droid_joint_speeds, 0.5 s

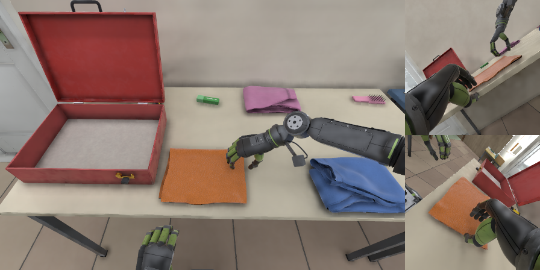R joints 72 47 -95 88 121 -46 -68, 462 -131 56, 0 13 -99, 2 99 13, 46, tips 15 16 124, 21 77 125, 4 77 125, -13 78 122, -28 80 109. L joints 5 42 -97 126 -83 -85 96, 241 78 43, 71 -13 -69, -69 11 -72, 18, tips 15 -31 124, 21 -63 125, 4 -63 125, -13 -64 122, -28 -66 109. Torso joints 424. Base. Head 0 48. Camera 100 0 612, 67 0 -74, 0 -100 0

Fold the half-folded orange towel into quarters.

[-0.03, 0.00, -0.01, 0.00, -0.01, 0.03, -0.01, 0.52, 0.000, 0.000, 0.000, 0.000, 0.000, 0.000, 0.000, 0.000, 0.000, 0.000, 0.000, 0.000, 0.000, 0.000, 0.000, 0.00, 0.00, 0.00, 0.00, 0.00, 0.00, 0.00, 0.81, 0.000, 0.000, 0.000, 0.000, 0.000, 0.000, 0.000, 0.000, 0.000, 0.000, 0.000, 0.000, 0.000, 0.000, 0.000, 0.000, 0.000, 0.000, 0.000, 0.00, 0.00]
